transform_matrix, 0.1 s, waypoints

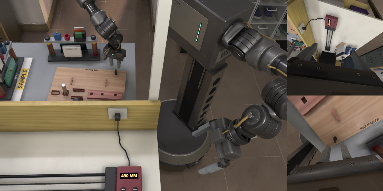R 325 -273 87, 0 0 -100, 51 -86 0, 32. L 499 455 468, 47 -33 -82, 57 82 0, 110. Base. Camera 867 605 1226, -38 -44 -81, -79 61 4
right matrix: 0.858 0.513 0.000 0.325 0.513 -0.858 0.000 -0.273 0.000 0.000 -1.000 0.087; gripper: 0.032
left matrix: -0.671 0.575 0.468 0.499 0.469 0.818 -0.332 0.455 -0.574 -0.003 -0.819 0.468; gripper: 0.110
base: 0.000 0.000 0.000

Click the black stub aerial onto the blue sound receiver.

right matrix: 0.858 0.514 0.001 0.324 0.514 -0.858 0.000 -0.273 0.001 0.001 -1.000 0.035
left matrix: -0.674 0.573 0.467 0.498 0.470 0.820 -0.327 0.454 -0.570 -0.001 -0.821 0.469
